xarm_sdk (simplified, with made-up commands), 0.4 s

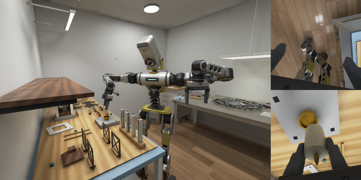R 324 -345 159, 23 -13 -96, 50 87 0, 38. L 328 350 291, 0 0 -100, 56 -83 0, 110. Base. Camera 1116 346 486, -88 -44 -17, -45 89 -1
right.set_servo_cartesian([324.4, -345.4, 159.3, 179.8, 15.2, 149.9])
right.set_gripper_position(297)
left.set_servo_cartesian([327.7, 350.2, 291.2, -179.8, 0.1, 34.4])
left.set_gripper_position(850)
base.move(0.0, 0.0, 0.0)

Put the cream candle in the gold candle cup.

right.set_servo_cartesian([311.6, -351.9, 138.6, 179.9, 14.9, 149.9])
right.set_gripper_position(220)
left.set_servo_cartesian([327.9, 350.3, 291.0, -179.8, 0.1, 34.4])
